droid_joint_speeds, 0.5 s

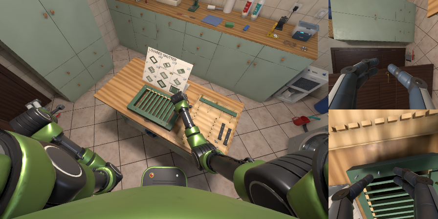R joints -18 13 80 -31 -68 -123, 587 -106 86, 0 3 -100, -84 55 2, 43, tips 0 -31 145, 12 30 147, -12 30 146. L joints 51 0 141 0 -105 -4, 391 591 422, 64 72 -26, -20 -17 -96, 20, tips 0 19 146, 12 -18 147, -12 -18 147. Torso joints 763. Base. Camera 99 3 931, 49 1 -87, 2 -100 0

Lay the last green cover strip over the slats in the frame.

[0.61, 0.06, -0.08, 0.32, 0.29, -0.67, 0.66, 0.000, 0.000, 0.000, 0.000, 0.000, 0.000, 0.000, 0.000, 0.000, 0.00, 0.00, 0.00, 0.00, 0.00, 0.00, 0.84, 0.000, 0.000, 0.000, 0.000, 0.000, 0.000, 0.000, 0.000, 0.000, 0.000, 0.000, 0.000, 0.000]
